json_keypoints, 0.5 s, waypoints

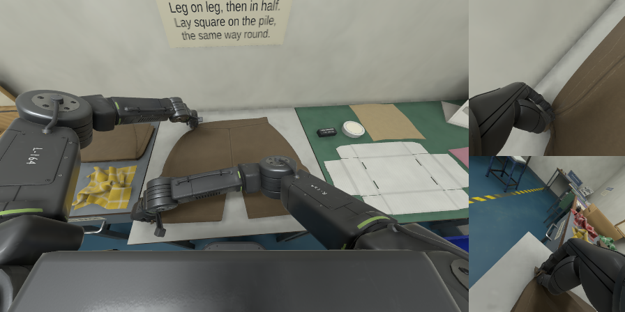R 240 271 793, 0 0 -100, -5 100 0, 0, tips 13 29 104, 18 40 105, 3 40 105, -11 39 102, -23 40 92. L 660 186 795, 0 0 -100, -100 6 0, 0, tips 17 -40 101, 18 -49 106, 2 -39 102, -10 -39 102, -23 -41 92. Base. Head 0 56. Camera 124 1 1336, 56 0 -83, 0 -100 0
{"right": {"points": [239.6, 270.8, 913.4, 240.3, 261.0, 793.4, 239.3, 281.0, 793.4], "thumb": [13.1, 29.5, 103.6], "index": [18.2, 40.2, 104.9], "middle": [3.2, 40.3, 105.2], "ring": [-10.8, 39.4, 102.2], "little": [-22.9, 40.0, 92.0]}, "left": {"points": [659.3, 185.5, 914.9, 649.8, 186.3, 794.9, 669.7, 185.0, 795.0], "thumb": [16.6, -40.2, 101.4], "index": [17.6, -48.9, 106.2], "middle": [2.3, -39.1, 102.4], "ring": [-10.1, -38.8, 101.8], "little": [-23.5, -40.6, 91.8]}, "base": [0.0, 0.0, 0.000], "head": [-0.003, 0.978]}

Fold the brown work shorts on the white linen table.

{"right": {"points": [241.9, 267.6, 934.1, 242.6, 257.7, 814.1, 241.4, 277.7, 814.1], "thumb": [19.0, 69.4, 77.6], "index": [13.7, 16.2, 89.9], "middle": [5.1, 27.9, 97.8], "ring": [-10.5, 39.0, 102.6], "little": [-22.8, 39.9, 92.0]}, "left": {"points": [658.5, 184.4, 926.0, 648.3, 185.4, 806.0, 668.8, 184.2, 806.0], "thumb": [19.6, -70.8, 78.7], "index": [15.9, -21.2, 92.0], "middle": [4.3, -33.5, 98.8], "ring": [-10.2, -39.3, 101.8], "little": [-23.4, -41.0, 91.8]}, "base": [0.0, -0.1, 0.000], "head": [-0.005, 0.978]}
